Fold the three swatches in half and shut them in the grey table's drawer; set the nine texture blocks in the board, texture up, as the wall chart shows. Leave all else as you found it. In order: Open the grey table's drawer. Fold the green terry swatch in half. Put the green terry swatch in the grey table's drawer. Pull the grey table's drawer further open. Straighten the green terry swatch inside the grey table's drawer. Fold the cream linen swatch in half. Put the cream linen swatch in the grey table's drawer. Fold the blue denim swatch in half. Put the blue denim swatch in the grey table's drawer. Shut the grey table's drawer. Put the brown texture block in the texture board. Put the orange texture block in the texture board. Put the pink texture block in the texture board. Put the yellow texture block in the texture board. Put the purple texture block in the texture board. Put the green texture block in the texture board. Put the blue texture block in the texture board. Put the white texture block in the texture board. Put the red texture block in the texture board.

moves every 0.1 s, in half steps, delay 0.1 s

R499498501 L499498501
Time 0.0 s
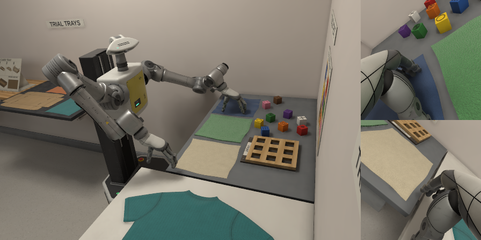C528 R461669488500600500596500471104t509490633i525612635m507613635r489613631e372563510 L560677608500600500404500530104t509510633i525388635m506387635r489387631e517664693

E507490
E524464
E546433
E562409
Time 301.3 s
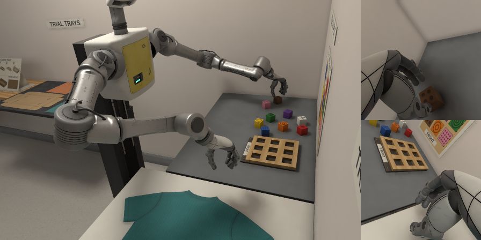C528 R522649448498600501596501527038t514524634i525578636m507578636r489579631e418576411 L632667629503600501405503469047t514479634i524416635m506416635r488416631e527612663

L498518501
L498516501
L498512501
L498506501
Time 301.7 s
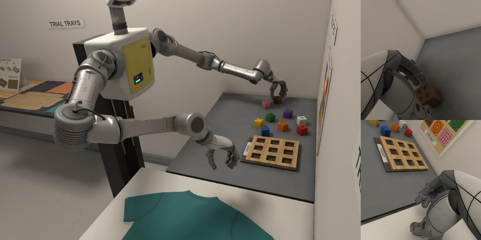C528 R522649448498600501596501527038t514524634i525578636m507578636r489579631e418576411 L632672629502600501405502470049t513481634i525417635m507417635r488416631e527614662

L498502501
hold
hold
hold
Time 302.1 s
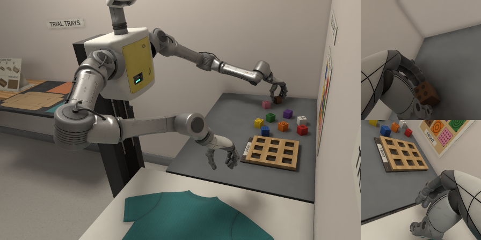C528 R522649448498600501596501527038t514524634i525578636m507578636r489579631e418576411 L632672629502600501405503470048t513481634i525417635m507417635r488416631e527614662

Lt500497500i500503500m500503500r500503500
Lt501494500i500506500m500507500r500507500
Lt501491500i500509500m500509500r500509500
Lt501497500i500504500m500505500r500505500
Lt500497500i500504500m500504500r500505500
Li500501500m500501500r500505500
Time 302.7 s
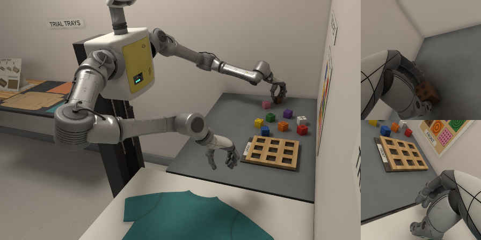C528 R522649448498600501596501527038t514524634i525578636m507578636r489579631e418576411 L632672629502600501405503470035t514475634i525424635m507425635r489424631e527614662

Lt501488498i499506499m500503499
Lt502480494i499510497m500505498
Lt502479494i499511497m499506498
Lt502479494i499513497m499508498r500501500
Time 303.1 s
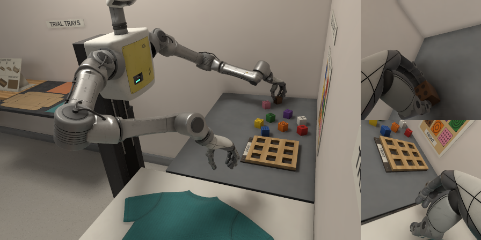C528 R522649448498600501596501527038t514524634i525578636m507578636r489579631e418576411 L632672629502600501405503470031t515473634i525425635m507425635r489429631e527614662

Lt501480495m500509498r500502500
Lt501480495
Lt501480494
Lt501480494
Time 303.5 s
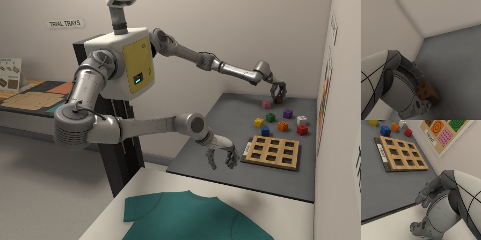C528 R522649448498600501596501527038t514524634i525578636m507578636r489579631e418576411 L632672629503600501405503470031t515473634i525426635m507426636r489431631e527614662

Lt501480495m499508497
Lt501481495i499512497
Lt501481495i499511497
L498490501t501482495m500507498
L498476501t501482496
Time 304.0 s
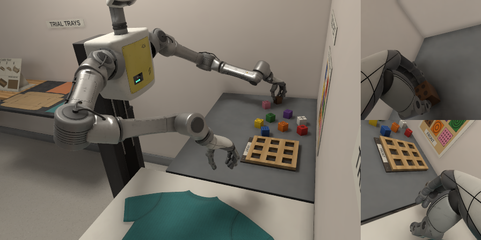C528 R522649448498600501596501527038t514524634i525578636m507578636r489579631e418576411 L632672629502600501405503470031t515473634i525426635m507426635r489431631e527614662

L498458501t501482496
L496442500t501482496
L491438491498502501500t501482496i498510498e510472513
L485444476500504500500t501483496i499509498m499506498
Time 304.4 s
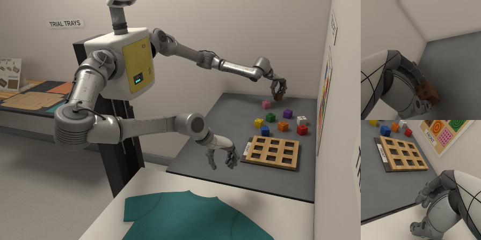C528 R522649448498600501596501527038t514524634i525578636m507578636r489579631e418576411 L632665629503600501405503470031t515473634i525426635m507426635r489431631e527611664

L476462456500508500500t501484496i499509498
L467480436500512500500t500485496
L462492425500516500500t500486496i499508498
L457496421500516500500t500486496
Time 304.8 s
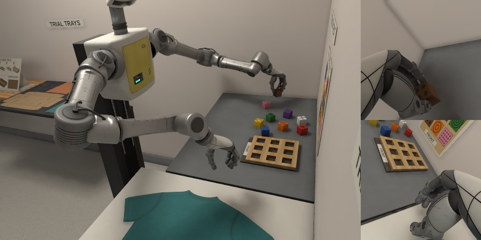C528 R522649448498600501596501527038t514524634i525578636m507578636r489579631e418576411 L628657621503600501403503475031t515473634i525426635m506426635r489431631e527609665

L458498422498516501500t500486496e505512482
L458498422499516503500t500483496i499510498e508510479
L458496422500516500500t501481495i499511497e509512476
L458496422500514500500t501480495m500507498e507516473
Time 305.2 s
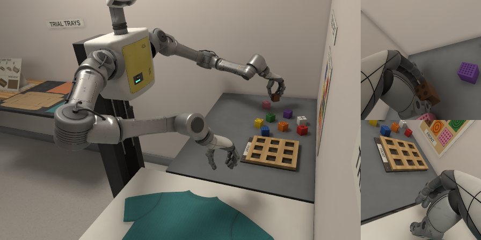C528 R522649448498600501596501527038t514524634i525578636m507578636r489579631e418576411 L619657604503600500401503486031t515473634i525426635m506426635r489431631e527612663

L458498422498514501500t501481495e508516470
L460498422498516501500t500481495e510514469
L458498422500516500500t500481495e511514466
L458496422500516500500t500481495
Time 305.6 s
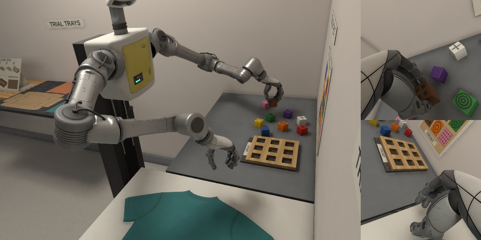C528 R522649448498600501596501527038t514524634i525578636m507578636r489579631e418577411 L611657588503600500400503497031t515473634i525426635m507426635r489431631e529615658

L459496424498516501500t500482495
L459498424498516501500t500482495
L458496422500514500500t500482495
L458496422500514500500t500481495
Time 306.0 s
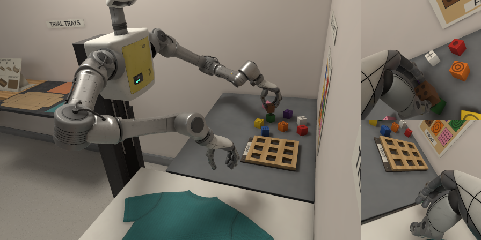C528 R522649448498600501596501527038t514524634i525578636m507578636r489579631e418577411 L602656569503600499401503510031t515473634i525426635m507426635r489431631e531619648

L459498424501516502500t500481495e512508455
L461498423499516503500t500481495e514504454
L461496423498516501500t500482495e511506451
L459498424500516500500t500482495e507510448
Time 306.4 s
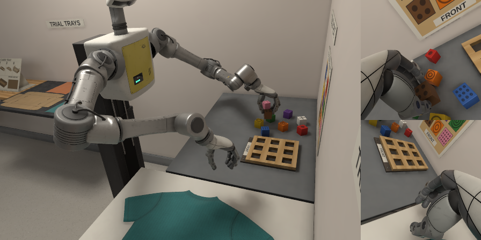C528 R522649448498600501596501527038t514524634i525578636m507578636r489579631e418576411 L594656553502600499402502520031t515473634i525426635m507426635r489431631e533621639

L458496422500516500500t500482495e508510446
L458496422498516501500t500482495e508508446
L459496424498516501500t500481495e508506446
L460498426500514500500t500481495e506504445
